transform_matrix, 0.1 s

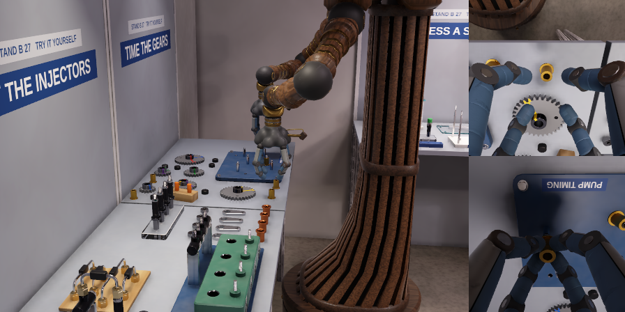R 401 -195 103, 0 0 -100, 70 71 0, 15, tips 0 -17 177, 18 0 178, 1 18 178, -17 1 178. L 325 284 99, 0 0 -100, -72 70 0, 61, tips 0 41 179, 40 0 179, 0 -40 179, -41 0 179. Base. Camera 163 2208 742, 15 -95 -29, -99 -15 0
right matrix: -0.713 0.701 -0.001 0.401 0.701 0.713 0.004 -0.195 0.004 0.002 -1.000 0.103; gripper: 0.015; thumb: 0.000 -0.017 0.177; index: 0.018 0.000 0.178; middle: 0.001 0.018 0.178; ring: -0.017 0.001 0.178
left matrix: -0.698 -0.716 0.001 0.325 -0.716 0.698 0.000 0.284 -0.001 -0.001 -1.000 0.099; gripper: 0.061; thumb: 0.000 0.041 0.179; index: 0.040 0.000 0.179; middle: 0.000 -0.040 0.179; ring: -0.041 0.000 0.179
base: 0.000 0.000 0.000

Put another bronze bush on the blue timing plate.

right matrix: -0.713 0.701 -0.001 0.400 0.701 0.713 0.004 -0.196 0.003 0.002 -1.000 0.098; gripper: 0.001; thumb: 0.001 -0.001 0.167; index: -0.006 0.001 0.163; middle: 0.000 -0.004 0.164; ring: 0.009 0.000 0.161
left matrix: -0.698 -0.716 0.002 0.325 -0.716 0.698 0.000 0.283 -0.001 -0.001 -1.000 0.084; gripper: 0.050; thumb: 0.000 0.033 0.179; index: 0.031 0.000 0.179; middle: 0.000 -0.032 0.179; ring: -0.032 0.000 0.179
